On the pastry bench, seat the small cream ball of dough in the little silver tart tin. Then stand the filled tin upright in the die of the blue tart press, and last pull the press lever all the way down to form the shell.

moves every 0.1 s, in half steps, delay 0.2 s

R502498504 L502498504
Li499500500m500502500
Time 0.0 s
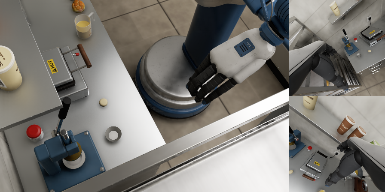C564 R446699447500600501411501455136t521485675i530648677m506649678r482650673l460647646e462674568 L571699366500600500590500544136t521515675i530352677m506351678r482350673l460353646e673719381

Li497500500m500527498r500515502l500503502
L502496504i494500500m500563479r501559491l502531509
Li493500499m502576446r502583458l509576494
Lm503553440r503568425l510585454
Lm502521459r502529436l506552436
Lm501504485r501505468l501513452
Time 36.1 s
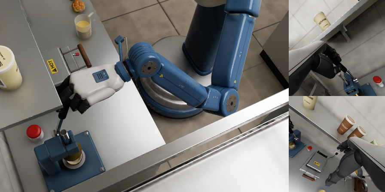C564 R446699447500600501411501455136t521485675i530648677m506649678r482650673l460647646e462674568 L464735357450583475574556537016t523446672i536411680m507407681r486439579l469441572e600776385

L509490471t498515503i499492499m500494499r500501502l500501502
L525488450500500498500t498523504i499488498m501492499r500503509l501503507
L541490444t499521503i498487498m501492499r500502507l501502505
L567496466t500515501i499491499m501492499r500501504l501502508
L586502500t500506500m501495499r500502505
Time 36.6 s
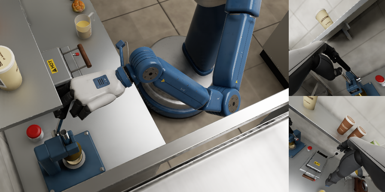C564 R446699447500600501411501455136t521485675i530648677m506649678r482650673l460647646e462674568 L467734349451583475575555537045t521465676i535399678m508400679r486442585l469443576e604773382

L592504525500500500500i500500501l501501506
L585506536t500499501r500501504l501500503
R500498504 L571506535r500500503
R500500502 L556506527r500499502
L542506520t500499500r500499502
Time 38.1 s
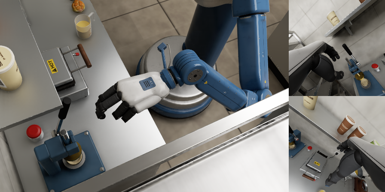C564 R446699447500600501411501455136t521485675i530648677m506649678r482650673l460647646e461675568 L498737354451584476575555537058t521473677i534394678m509393678r486443594l470444584e634776383

hold
hold
R502498502
hold
hold
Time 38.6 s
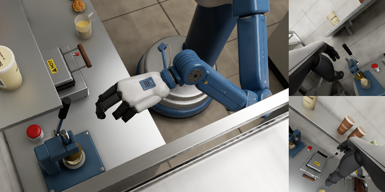C564 R446699447500600501411501455136t521485675i530648677m506649678r482650673l460647646e462675568 L497737354451584476575555537058t521473677i534394678m509393678r486443594l470444584e634776383

hold
hold
hold
hold
hold
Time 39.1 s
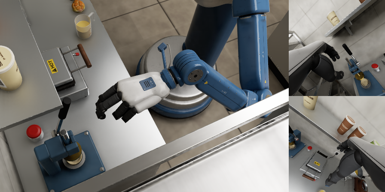C564 R446699447500600501411501455136t521485675i530648677m506649678r482650673l460647646e462675568 L497737354451584476575555537058t521473677i534394678m509393678r486443594l470444584e634776383

done
